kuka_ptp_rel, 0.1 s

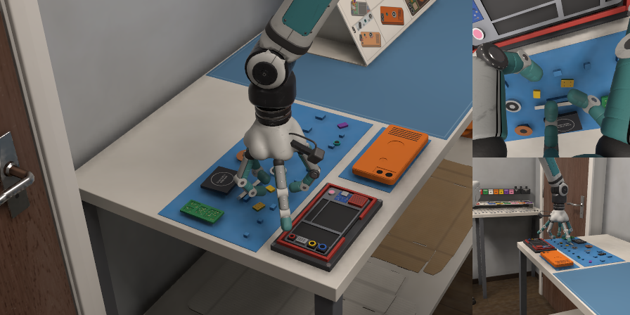R joints -28 53 96 0 32 -4, 547 256 39, -1 0 -100, 85 52 -1, 41, tips 0 -29 133, 112 -36 130, 17 23 133, -17 23 133, -113 -37 129. Torso joints 818. Base. Camera -211 1068 874, 60 -57 -57, -72 -69 -6

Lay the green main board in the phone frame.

PTP_REL {A1 -0.56, A2 1.21, A3 -2.70, A4 -0.74, A5 1.52, A6 11.73}
GRIP(41.1)
